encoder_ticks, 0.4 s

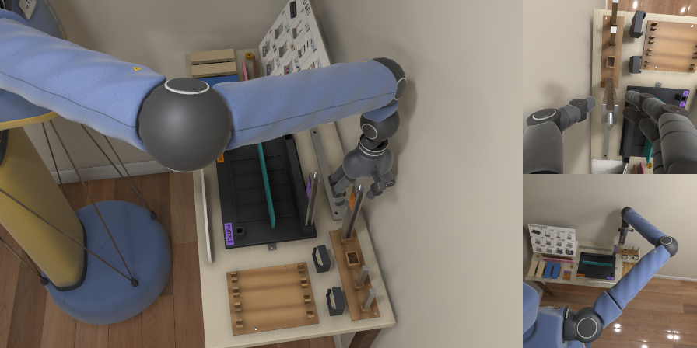R joints 108 50 -127 85 -68 13 -51, 828 -506 1091, 0 0 -100, -100 8 0, 46, tips 0 -35 176, 15 34 178, -15 33 178. Torso joints 899. Base. Camera 455 -1075 2066, 13 57 -81, 97 -22 0
3277,2611,599,3018,1277,2195,1470,46,0,-35,176,15,34,178,-15,33,178,899,0,0,2048

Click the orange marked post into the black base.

3270,2612,600,3017,1283,2191,1472,28,0,-24,176,15,22,178,-15,22,178,899,0,0,2048
